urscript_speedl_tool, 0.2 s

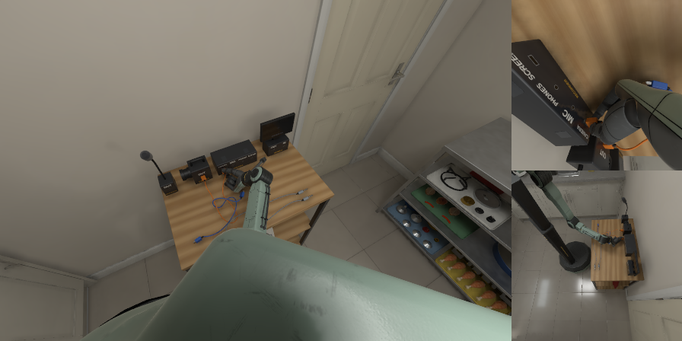R -150 787 582, -82 10 57, 3 99 -12, 0, tips 17 45 147, 22 69 150, 8 55 76, -14 52 67. Base. Head -71 53. Camera 1694, 0 80 60, 100 0 0

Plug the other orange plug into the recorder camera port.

speedl(in_tool([0.009, -0.005, 0.017, 0.02, 0.00, 0.07]), a=5)
rq_move(255)
set_thumb([0.000, 0.000, 0.000])
set_index([-0.001, 0.005, -0.001])
set_middle([0.000, 0.000, 0.000])
set_ring([0.000, 0.000, 0.000])
set_base([0.000, 0.000, 0.00])
set_head([0.00, 0.00])
